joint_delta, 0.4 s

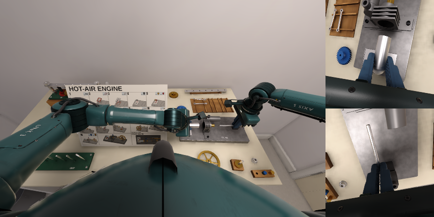R joints 72 65 -94 100 -102 71 128, 429 -349 86, 0 -1 -100, 100 -1 0, 4. L joints 63 10 -96 96 -146 56 2, 426 -126 86, 39 -45 -80, -89 2 -45, 22. Torso joints 490. Base. Head 0 50. Camera 106 0 593, 64 0 -77, 0 -100 0

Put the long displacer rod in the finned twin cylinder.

R500493501502499503510496 L500501500501500500500478 B500500500
